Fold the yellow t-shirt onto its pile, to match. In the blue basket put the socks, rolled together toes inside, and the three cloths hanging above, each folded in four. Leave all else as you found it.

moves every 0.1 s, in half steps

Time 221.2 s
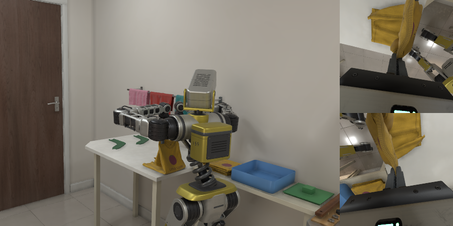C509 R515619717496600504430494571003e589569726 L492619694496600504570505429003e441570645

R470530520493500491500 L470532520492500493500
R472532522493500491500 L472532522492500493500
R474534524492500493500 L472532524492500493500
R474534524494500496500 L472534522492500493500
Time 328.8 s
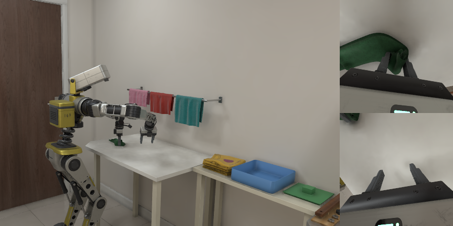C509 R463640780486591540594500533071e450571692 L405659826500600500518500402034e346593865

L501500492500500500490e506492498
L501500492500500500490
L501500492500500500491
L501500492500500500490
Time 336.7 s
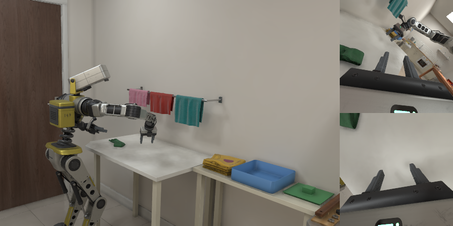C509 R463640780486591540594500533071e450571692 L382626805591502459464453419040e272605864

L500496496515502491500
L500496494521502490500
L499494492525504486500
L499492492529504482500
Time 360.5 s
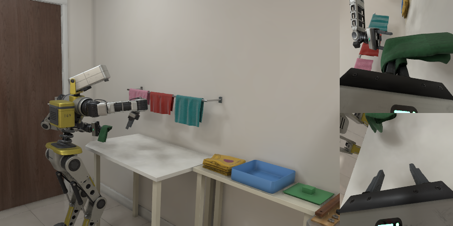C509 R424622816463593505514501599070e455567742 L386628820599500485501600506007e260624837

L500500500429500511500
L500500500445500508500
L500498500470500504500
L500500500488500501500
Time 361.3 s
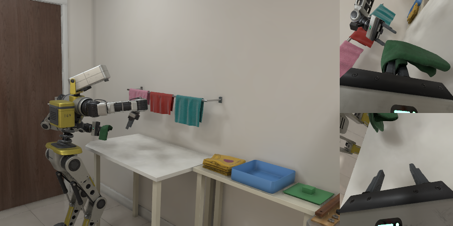C509 R424622816463593505514501599070e455567742 L386628820599500485496596472007e260624836

hold
hold
hold
hold
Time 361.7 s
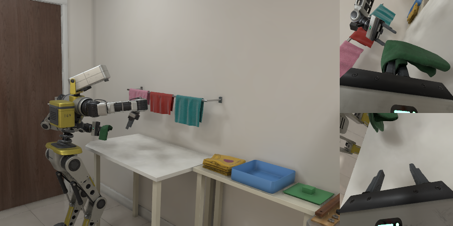C509 R424622816463593505514501599070e455567742 L386628820599500485496596473007e260624836

hold
hold
hold
hold
hold
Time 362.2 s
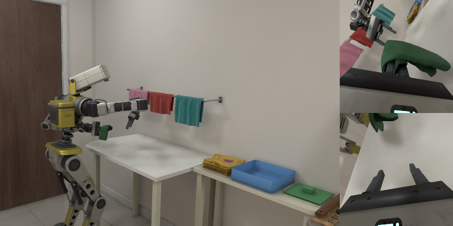C509 R424622816463593505514501599070e455567742 L386628820599500485496596473007e260624836

hold
hold
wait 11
L500500500482500503500
L500500500459500507500
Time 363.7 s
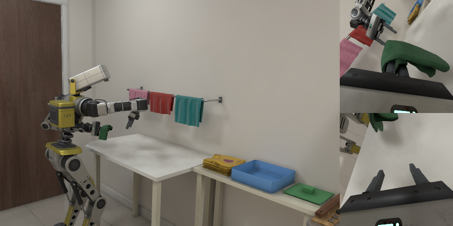C509 R424622816463593505514501599070e455567742 L386628820599500485495593464007e260624836

L500500500437500509500
L500500500423500512500
L500500500417500512500
L500498498417500512500
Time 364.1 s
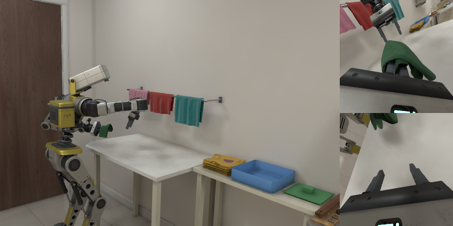C509 R424622816463593505514501599070e455567742 L386628820599500486489559420007e260624836

L500500500417500514500
L500500500415500514500
L500500500415500512500
L500500500417500512500
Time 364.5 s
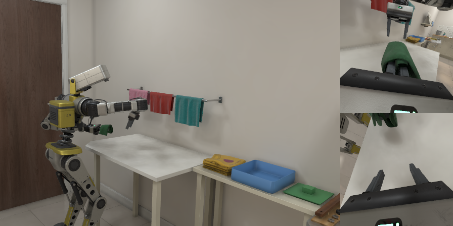C509 R424622816463593505514501599070e455567742 L386628820599500486486500401007e260624836

L500500500417500512500
L500500500417500512500
L500500500417500512500
L500500500417500514500
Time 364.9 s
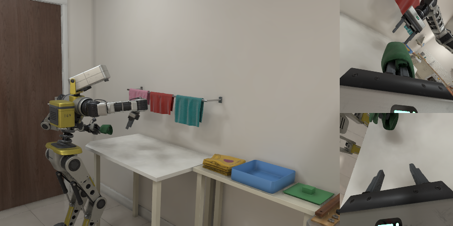C509 R424622816463593505514501599070e455567742 L386628820599500486488442420007e260624836

L500500500417500514500
L500500500417500512500
L500500500417500512500
L500500500417500512500
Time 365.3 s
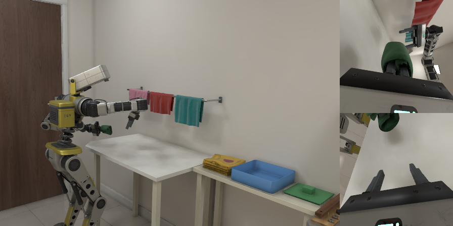C509 R424622816463593505514501599070e455567742 L386628820599500486496405469007e260624835

L500500500415500512500
L500500500417500512500
L500500500417502512500
L500500498419502512500
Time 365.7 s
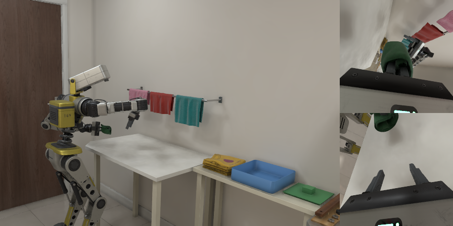C509 R424622816463593505514501599070e455567742 L386628820599500485504405530007e260624837

L500502500431500511500
L500500500449498508500e495518464
L500498502472500504500e495518464
L500500500490500501500
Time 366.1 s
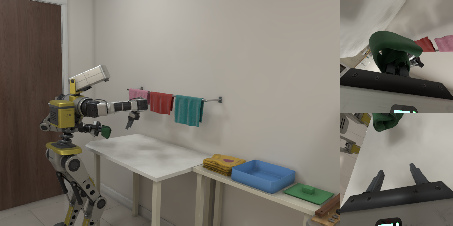C509 R424622816463593505514501599070e455567742 L386628820599500485509419558007e260626832

hold
hold
hold
hold
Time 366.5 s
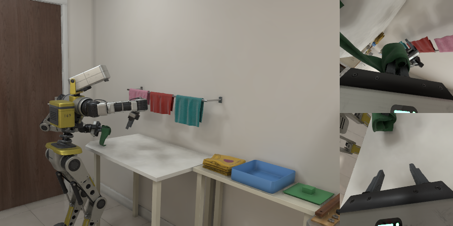C509 R424622816463593505514501599070e455567742 L386628820599500485508419558007e260626832

hold
hold
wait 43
L500498500484500503500e501490518
L500498500467500506500e507478547
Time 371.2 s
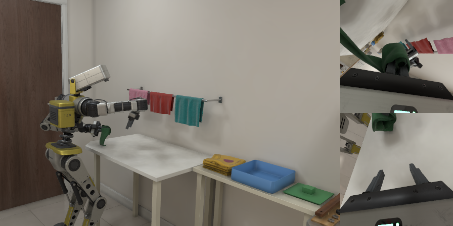C509 R424622816463593505514501599070e455567742 L386628820599500485509424564007e260625833

L500500500451500508500
L500504500441500510500
L500500498435500509500e498504494
L500500500433500509500
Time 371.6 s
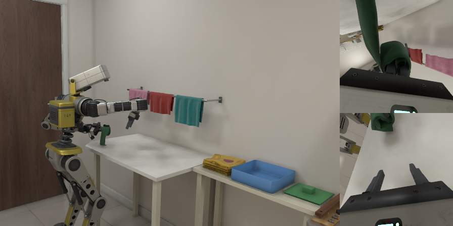C509 R424622816463593505514501599070e455567742 L386628820599500486513453587007e260623837

L500500502435500509500
L500500500435500511500e501494508
L500498500435500511500e501494512
L500500500435500509500
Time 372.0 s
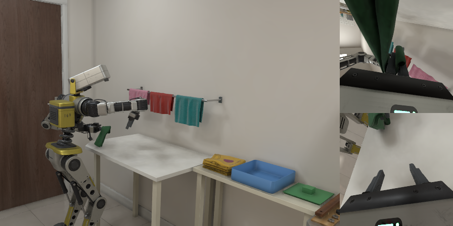C509 R424622816463593505514501599070e455566742 L386628820599500486514506599007e260623838

L498502500435500509500
L500500500435500509500
L500500500435500509500
L500500500435500509500
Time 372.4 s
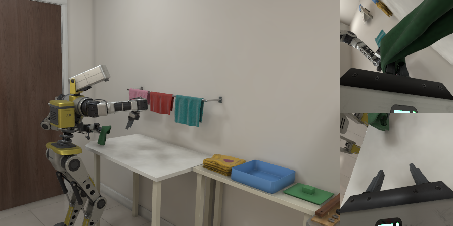C509 R424622816463593505514501599070e455567742 L386628820599500485513552584007e260624836

L500500500435500511500
L500500500435500511500
L500500500435500509500
L500500500435500509500
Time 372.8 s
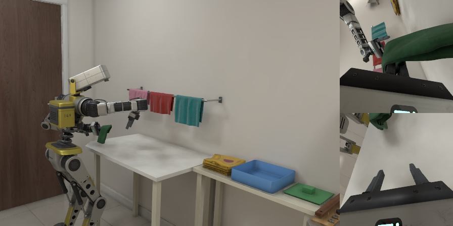C509 R424622816463593505514501599070e455567742 L386628820599500485508586550007e260624837

L500500500435500509500
L500500500435500509500
L500500500435500511500
L500500500435500511500
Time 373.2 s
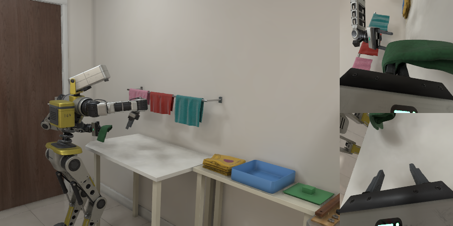C509 R424622816463593505514501599070e455567742 L386628820599500485500600504007e260624837

L500500500435500509500
L500500500435500509500
L500500500435500509500
L500500500437500509500
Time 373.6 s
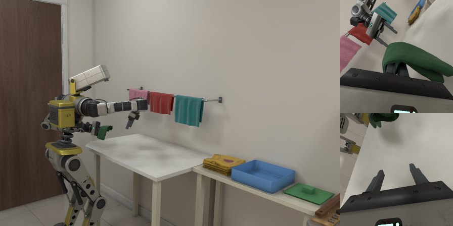C509 R424622816463593505514501599070e455567742 L386628820599500485495593463007e260624836

L500500500453500507500
L500500500472500504500
L500500500488500503500
hold
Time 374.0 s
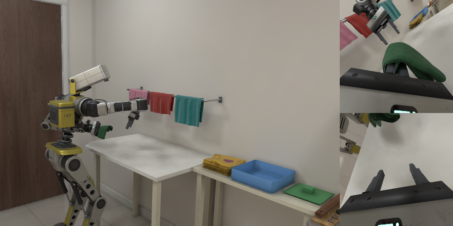C509 R424622816463593505514501599070e455567742 L386628820599500486491581442007e260624836

hold
hold
hold
hold
